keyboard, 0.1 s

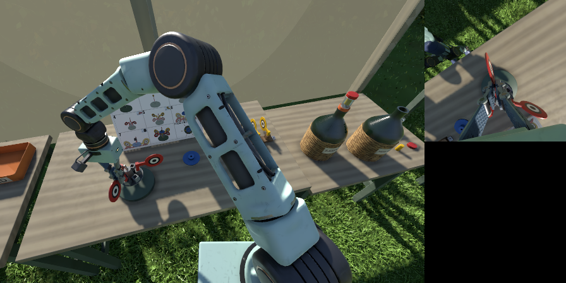R -338 614 333, -1 99 -10, -100 0 5, 5. Base. Camera 771, 0 77 63, 100 0 0

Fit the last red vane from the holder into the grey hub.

> f3 x5
